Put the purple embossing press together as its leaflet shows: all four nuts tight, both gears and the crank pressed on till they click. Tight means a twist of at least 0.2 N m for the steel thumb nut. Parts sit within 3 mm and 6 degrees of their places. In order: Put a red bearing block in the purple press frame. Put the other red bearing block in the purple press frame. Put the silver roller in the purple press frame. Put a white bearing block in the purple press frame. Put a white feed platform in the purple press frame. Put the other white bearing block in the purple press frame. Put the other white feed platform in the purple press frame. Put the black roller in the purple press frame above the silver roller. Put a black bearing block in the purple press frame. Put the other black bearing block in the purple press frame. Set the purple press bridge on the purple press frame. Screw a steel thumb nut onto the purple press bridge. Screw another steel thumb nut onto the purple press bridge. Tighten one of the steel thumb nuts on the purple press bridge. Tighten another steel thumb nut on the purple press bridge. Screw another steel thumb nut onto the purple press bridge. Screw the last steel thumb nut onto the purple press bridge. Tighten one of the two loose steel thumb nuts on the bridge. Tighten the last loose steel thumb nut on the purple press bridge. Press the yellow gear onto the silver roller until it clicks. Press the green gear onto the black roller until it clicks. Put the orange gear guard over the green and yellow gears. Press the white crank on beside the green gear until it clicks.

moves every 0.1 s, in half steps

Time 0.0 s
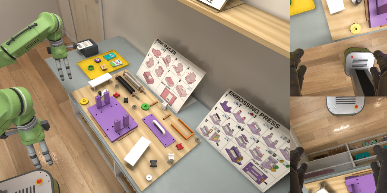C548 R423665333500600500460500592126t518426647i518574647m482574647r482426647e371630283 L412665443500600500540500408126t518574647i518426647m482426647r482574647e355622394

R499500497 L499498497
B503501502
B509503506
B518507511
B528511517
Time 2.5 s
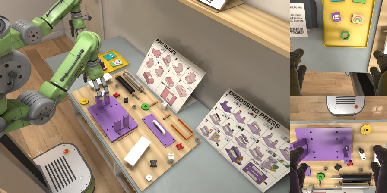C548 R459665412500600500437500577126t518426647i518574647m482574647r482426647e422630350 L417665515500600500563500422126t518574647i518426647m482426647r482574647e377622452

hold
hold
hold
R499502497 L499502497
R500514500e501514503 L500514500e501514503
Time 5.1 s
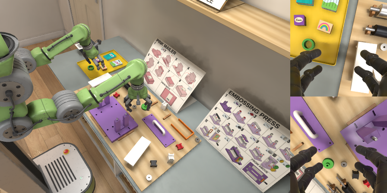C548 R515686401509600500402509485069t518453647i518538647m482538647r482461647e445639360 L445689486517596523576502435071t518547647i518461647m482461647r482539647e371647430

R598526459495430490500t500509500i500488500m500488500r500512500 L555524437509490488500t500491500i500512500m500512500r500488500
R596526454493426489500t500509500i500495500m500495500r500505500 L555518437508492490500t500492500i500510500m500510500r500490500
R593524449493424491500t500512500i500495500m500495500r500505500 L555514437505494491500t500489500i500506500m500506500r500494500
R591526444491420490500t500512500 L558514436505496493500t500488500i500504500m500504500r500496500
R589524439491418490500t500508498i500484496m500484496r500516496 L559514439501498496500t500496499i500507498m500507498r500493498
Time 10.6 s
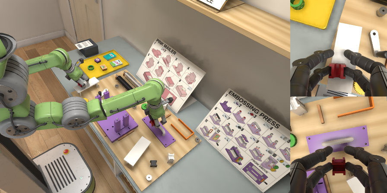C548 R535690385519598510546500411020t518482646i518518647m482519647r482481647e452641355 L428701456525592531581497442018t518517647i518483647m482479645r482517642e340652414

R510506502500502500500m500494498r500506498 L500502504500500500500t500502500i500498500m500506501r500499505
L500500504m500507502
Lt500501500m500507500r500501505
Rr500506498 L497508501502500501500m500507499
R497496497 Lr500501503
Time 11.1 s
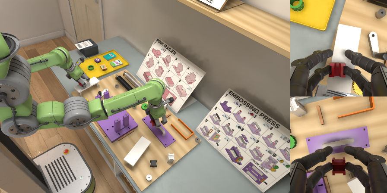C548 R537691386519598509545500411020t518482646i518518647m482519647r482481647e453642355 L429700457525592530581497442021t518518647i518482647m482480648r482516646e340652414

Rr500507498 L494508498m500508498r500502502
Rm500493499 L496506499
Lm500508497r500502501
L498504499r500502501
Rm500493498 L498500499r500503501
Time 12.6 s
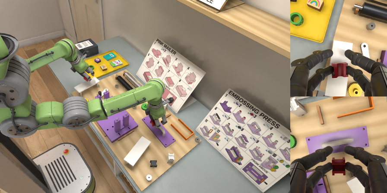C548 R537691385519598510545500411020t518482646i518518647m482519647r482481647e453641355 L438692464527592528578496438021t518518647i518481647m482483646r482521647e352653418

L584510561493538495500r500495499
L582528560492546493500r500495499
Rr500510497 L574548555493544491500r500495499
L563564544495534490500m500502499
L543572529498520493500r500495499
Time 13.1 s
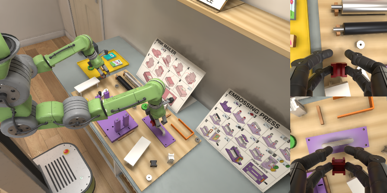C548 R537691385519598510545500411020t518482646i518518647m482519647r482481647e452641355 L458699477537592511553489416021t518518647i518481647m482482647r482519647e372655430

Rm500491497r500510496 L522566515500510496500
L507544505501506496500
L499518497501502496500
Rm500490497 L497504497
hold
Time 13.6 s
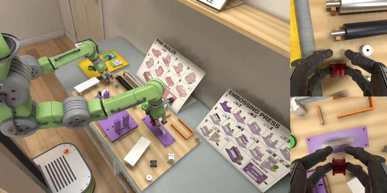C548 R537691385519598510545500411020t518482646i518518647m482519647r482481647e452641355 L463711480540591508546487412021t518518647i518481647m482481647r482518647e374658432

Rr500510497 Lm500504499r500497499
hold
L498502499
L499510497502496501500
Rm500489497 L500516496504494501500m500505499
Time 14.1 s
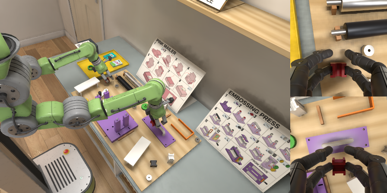C548 R537691385519598510545500411020t518482646i518518647m482519647r482481647e452641355 L463713480540591509548488413021t518518647i518481647m482481647r482518647e374658432

Rr500511497 L500510496504496501500
hold
Rr500511496
Rm500489496
hold
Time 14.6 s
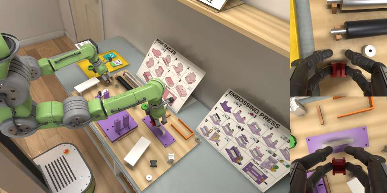C548 R537691385519598510545500411020t518482646i518518647m482519647r482481647e452641355 L463713480539591511549489413021t518518647i518481647m482481647r482518647e374658431

Rr500511496
L499500497
L499502497r500497498
Rm500488496
Rr500512496
Lr500497499
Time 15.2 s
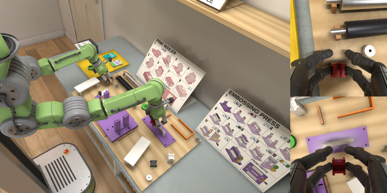C548 R537691385519598510545500411020t518482646i518518647m482519647r482481647e452641355 L463713479539591511549489413021t518518647i518481647m482481647r482519646e374658431

Lt500502500i500499500m500503499r500498499
Lt500507500i500493500m500496500r500505500
L498506499t500509500i500491500m500493500r500508500
Li500493500m500491500r500509500
Lm500490501r500505501
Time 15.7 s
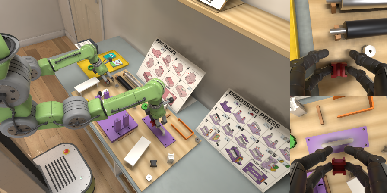C548 R537691385519598510545500411020t518482646i518518647m482519647r482481647e452641355 L463714479539591511549489413037t518527647i518474647m482480645r482526646e374658431

Rm500488495 Lm500489502
Lm500489502
Lt500499500i500501500m500491502r500499500
L497486501m500493502
Rm500487496r500513496 L497460501r500499500
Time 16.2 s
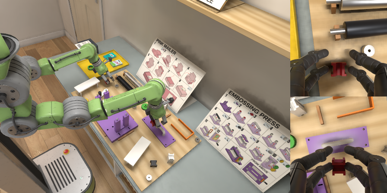C548 R537691385519598510545500411020t518482646i518518647m482519646r482481647e452641355 L463713479539592511549489413038t518527647i518473647m482473646r482527647e374658431

L502446501506520507500m500498501
L503454499515548518500m500502500
L503474499519566524500m500503500
L501492496518574526500
Rr500513495 L498500493516576527500
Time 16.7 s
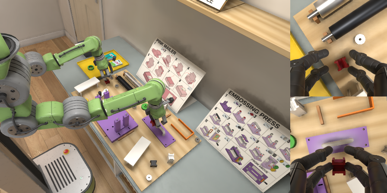C548 R537691385519598510545500411020t518482646i518518647m482519646r482481647e452641355 L464704479528596508508506400037t518527647i518474647m482473647r482527647e380654434

L495498490514578526500
L494496487511578523500
L493496485507578522500
L495498485504578523500
L499504485502578522500
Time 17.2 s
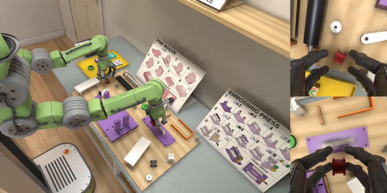C548 R537691385519598510545500411020t518482646i518518647m482519647r482482647e452641355 L462704475508600502432507427037t518527647i518474647m482473647r482527647e388650437

L500518487500564517500
Rm500486495 L500532494498546512500
L499528497497526508500
Rr500513495 L498512499499510502500
L496500499
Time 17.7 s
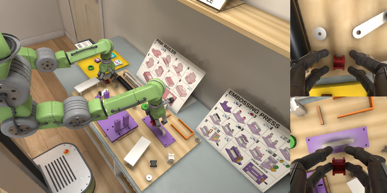C548 R537691385519598510545500411020t518482646i518518647m482519647r482482646e452641355 L463710474500600500413500450037t518527647i518474647m482473647r482527647e394650439

hold
hold
hold
Rm500485496 L501510498
L500522496
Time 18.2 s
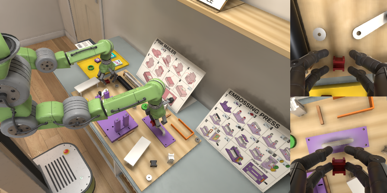C548 R537691385519598510545500411020t518482646i518518647m482519647r482482646e452641355 L463711473500600500414500450037t518527647i518474647m482473647r482527647e393650439

Rm500485495 L497526497
Rr500514496 L498522499
L497512501
L498504499500500500500
hold
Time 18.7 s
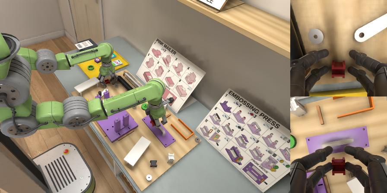C548 R537691385519598510545500411020t518482646i518518647m482518647r482481647e452641355 L463715473500600500414500450037t518527647i518474647m482473647r482527647e393651439

Rr500515495
hold
Rr500515494
hold
Rm500486494
hold
Rm500485494
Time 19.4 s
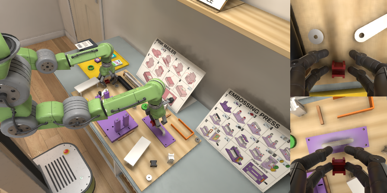C548 R537691385519598510545500411020t518482646i518518647m482518647r482482647e452641355 L463715473500600500414500450037t518527647i518474647m482473647r482527647e393651439

hold
hold
R495486502503500499500 Lt500495500i500505500m500505500r500495500
R490474503m500485494 L497502501
R483466506504498500500 Lt500495500i500505500m500505500r500495500
R472466513504496500500 Lt500495500i500505500m500505500r500495500
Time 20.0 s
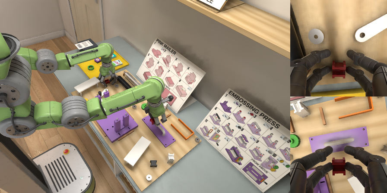C548 R535687386520597512545501411020t518482646i518518647m482518647r482482647e451640354 L463716473500600500414500450028t518522647i518478647m482478647r482522647e394651439

R465464519505496498500 L496500499t500495499i500507498m500507498r500493498
R458468523504496500500r500515494 L498494499t500486495i500521492m500521492r500479492
R455470524502496501500 L502466501500508500500t500479490i500531484m500532484r500468484
R454474521499494502500e480504503 L508434501502520501500t500485493i500521489m500528487r500472487
R457480518497494501500 L524414505502544501500t500510504i500485506m500500501r500500501
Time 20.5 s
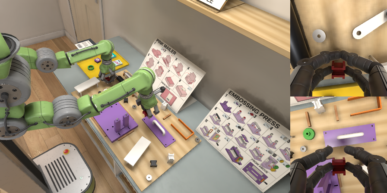C548 R525678392520597515549503413020t518482646i518518647m482518646r482482646e444640354 L464709473500600500410500456000t518508642i518497640m482482646r482518646e394649439

R461486513495496502500 L540408508499562502500t500511504i500484507
R470488506493498502500 L538416507499556502500
R477492500495498502500m500484494 L526434505498536499500t500503501i500494502m500502500
R485494499497498503500 L510462502498518499500r500498500
R492496499 L501484498m500503500r500497500
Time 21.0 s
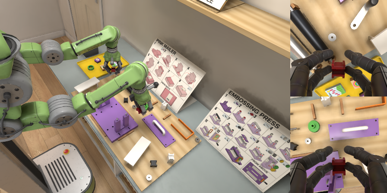C548 R518676393519598511551500414020t518482646i518518647m482518646r482482646e440639354 L472691475500600500400500494020t518518646i518482646m482480647r482520647e402640442

R496498499
L498498499m500504499
Lr500496499
hold
R498500499 Lm500504498r500496498
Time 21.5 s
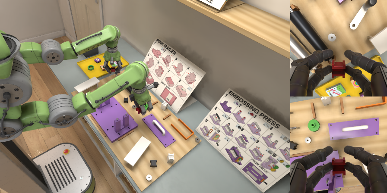C548 R518676393518598511552500414020t518482646i518518647m482518646r482482646e440639354 L472690475500600500400500494020t518518646i518482646m482481648r482520648e403640442

Rr500516494
Lm500505498r500495498
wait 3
Lr500494498 B500499500
Lm500506498 B500497500
B500495500
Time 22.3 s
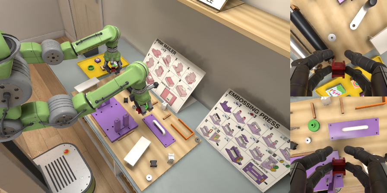C548 R518676393518598511552500414020t518482646i518518647m482518646r482482646e441639353 L472690475500600500400500494020t518518646i518482646m482481647r482519647e403640442

Lr500494498 B500493499
B500492499
Lr500493498 B500491500
Lm500507498 B500491500
Rm500483494 B500490499
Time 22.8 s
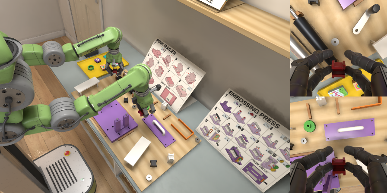C548 R521676390518598511552500414020t518482646i518518647m482518646r482482646e443639350 L474690471500600500400500494020t518518646i518482646m482481647r482519647e406640438

B500490499
B500490500
B500490500
Lr500492498 B501490499
Lm500508498 B501491499
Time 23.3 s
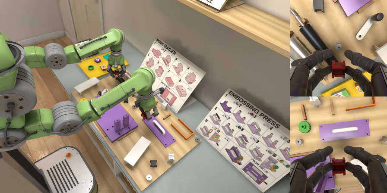C548 R524676385518598511551500414020t518482646i518518647m482518646r482482646e447639346 L478690467500600500400500494020t518518646i518482646m482481647r482519647e409640434

B500492499
B500494500
B500495500
B500497500
Lm500509497r500491497 B500498500
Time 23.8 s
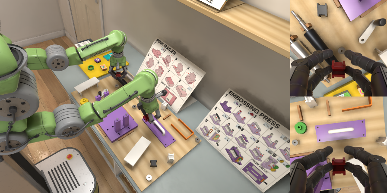C548 R527676382518598511551500414020t518482646i518518647m482518646r482482646e449639343 L481690464500600500400500495020t518518646i518482646m482481647r482519647e412640432

hold
B500498500
B500496500
B500494500
Rr500517494 B500493499
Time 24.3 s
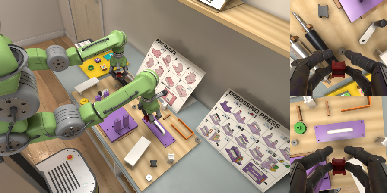C548 R527676381518598511551500414020t518482646i518518647m482518646r482482646e450639342 L481690463500600500400500495020t518518646i518482646m482481647r482519647e413640430

B500492499
Lm500510497r500490497 B500491499
B500490500
B500490500
B500490500
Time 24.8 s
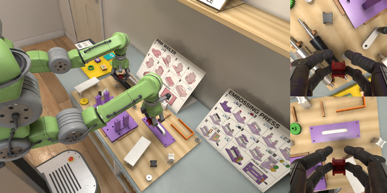C548 R531676377518598511551500414020t518482646i518518647m482518647r482482646e453639338 L485690459500600500400500495020t518518646i518482646m482481647r482519647e416640427

B500490499
Rm500482494 B500491499
Lr500490496 B500493499
B500494500
Lm500511496 B500495500
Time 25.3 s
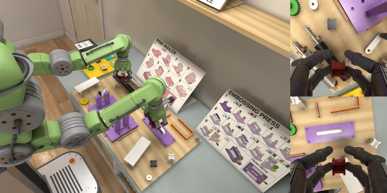C548 R534676373518598511551500414020t518482646i518518647m482518647r482482647e456639334 L488690455500600500400500495020t518518646i518482646m482481647r482519646e419640423

hold
Lr500489496
Lr500489497
hold
hold
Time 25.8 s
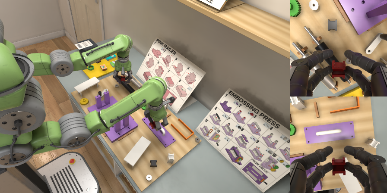C548 R534676373518598511551500414020t518482646i518518647m482518647r482482647e456639334 L488690455500600500400500495020t518518646i518482646m482481647r482519647e419640423

hold
R482498504 L494484493497514501500
R464498510497500501500e485512501 L484470492497528503500r500488496
R450496520 L454468509497532503500m500511496
R444492531497498503500 L421472524497530501500
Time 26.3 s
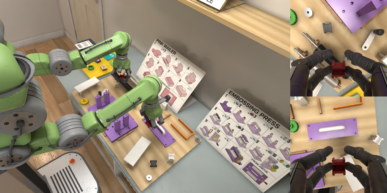C548 R528676375518598510551500414020t518482646i518518647m482518647r482482647e452641334 L484686455498600498401498511020t518518646i518482646m482481647r482519647e417639422

R439490539497496503500m500483493r500518494 L402476524497526501500
R435492542497494501500e484524509 L397480509497524501500e425490483
R435496538500492500500e483530505 L409484475500530500500m500512496e425488466
R436500534502490501500 L428488440500538500500e431502456
R433506526502490501500 L453490413500544500500r500487496e443508451
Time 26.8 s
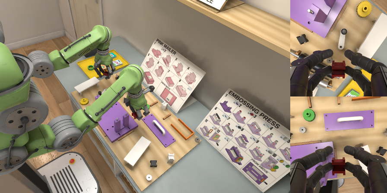C548 R511675385517598510556499417020t518482646i518518647m482518647r482481647e446644334 L461681452500600498407500538020t518518646i518482646m482482647r482519647e397639415

R433508520502490501500 L474492397502548501500e455506454
R438512513502492501500r500518493e484504492 L489492390502550501500e468506460
R446514508504492501500 L497494392499548502500
R460520504504494500500 L502498409499542502500
R477524500 L501506432498532499500
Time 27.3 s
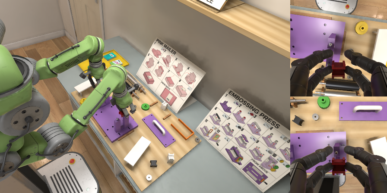C548 R496678389517598513562500421020t518482646i518518647m482518647r482481647e438648328 L459679425500600501431499573020t518518646i518482646m482482647r482519647e388641405

R489528500500498500500 L499524461498518499500
R496528499e494506493 L499538487e497512497
R498518499 L499530497
Re497498497 Le500514500
Rr500519492 Lr500486495
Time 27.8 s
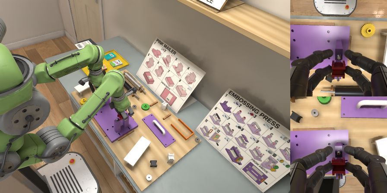C548 R495684389516598513563500422020t518482646i518518647m482518647r482481647e437650327 L459685420500600500437500578020t518518646i518482646m482482647r482519647e387645404

Lm500513496
Rm500483493
hold
R500500500 Lm500513496
R500504500499500502500 L498504499501500503500
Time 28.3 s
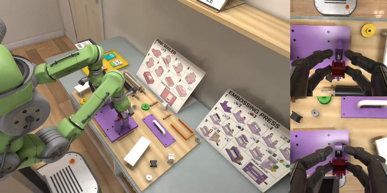C548 R495684389516598513563500422020t518482646i518518647m482519647r482482647e437650327 L459685420500600500437500578020t518518646i518482646m482481647r482518647e387645404

R500508500 L498508499
R500512500 L498512499
R498514499 L500514500
R498510499m500482492 L498510499m500514496
Rr500518493
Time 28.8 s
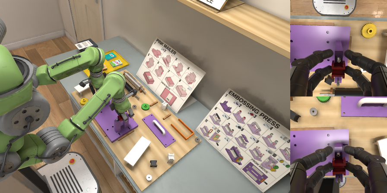C548 R495687389515598513562500422020t518482646i518518647m482519646r482482646e437651327 L459688420499600500437499578020t518518646i518482646m482481647r482518647e387647404

L498500499
Rm500482493 Lm500514495r500486495
hold
hold
R501494503492500510500r500517493 L498522499496502500500
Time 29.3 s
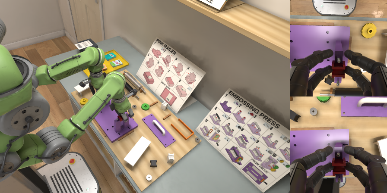C548 R495687389515598513563501422020t518482646i518518647m482519646r482482646e437651327 L459688420499600500437499578020t518518646i518482646m482481647r482518647e387647404

R501488503485500518500 L497544501492502499500
R501488503488500515500 L497554501
R500496500 L498554499
R498506499m500481494 L496552499m500514494
R498516499 L496550499
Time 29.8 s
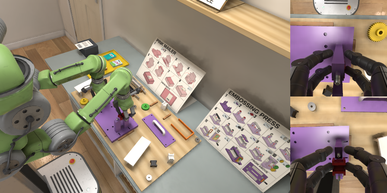C548 R496686389506600505562500422020t518482646i518518647m482519646r482482646e442646332 L459700421499600497438502578020t518518646i518482646m482482647r482519647e386653404

R498512499 L498536499
R496506500 L498522499r500485494
R496500500
R496500499 L498502499r500485495
R497498497r500517494
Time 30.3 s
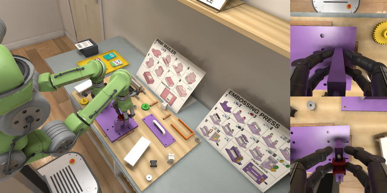C548 R495688389506600505562500422020t518482646i518518647m482519647r482482646e441647332 L459707421499600497438502579020t518518646i518482646m482481646r482518646e385656404

R498498495 Lm500515495
R501498498
Rm500481493
R500500500
Rr500518493
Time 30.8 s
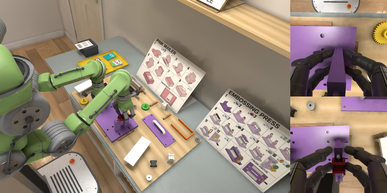C548 R496688389506600506562500422020t518482646i518518647m482518647r482481647e441647332 L459707421499600497438502578020t518518646i518482646m482481647r482518647e385656404

R497498501
R498496499m500481492
hold
Lm500516494
hold
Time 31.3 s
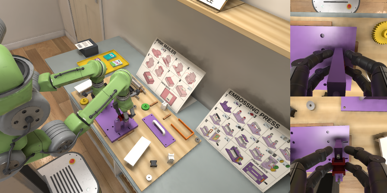C548 R496688389506600506562500422020t518482646i518518647m482518647r482481647e441647332 L459707421499600497438502578020t518518646i518482646m482481647r482518647e385656404

Rm500482492
hold
hold
R495486496508500490500
R493476495515500482500m500482493
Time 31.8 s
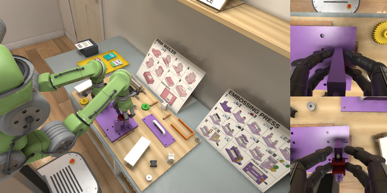C548 R496688389507600506562500422020t518482646i518518647m482518646r482481647e440648330 L459707421499600497438502578020t518518646i518482646m482481647r482518647e385656404

R493480495512500485500
R496494499
R499510502 Lr500485494
R499518502r500519492
R498514499 Lm500517494
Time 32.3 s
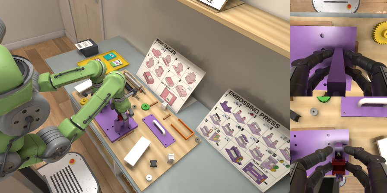C548 R495687389515598513562500422020t518482646i518518647m482518646r482481647e437651327 L459707421499600497438502578020t518518646i518482646m482481646r482518646e385656404

R496504499
R495498496
R498498495
R501500496
hold
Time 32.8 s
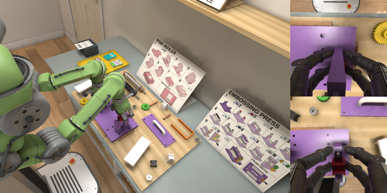C548 R495687389515598513562501422020t518482646i518518647m482518646r482482647e437651327 L459707421499600497438502578020t518518646i518482646m482482646r482518646e385656404

R500498500
hold
R499498502
R497498501
hold
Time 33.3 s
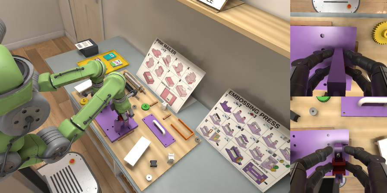C548 R495687389515598513562501422020t518482646i518518647m482518646r482482646e437651327 L459707421499600497438502578020t518518646i518482646m482482646r482518646e385656404

R497498497
Lr500484494
R498498499
hold
hold
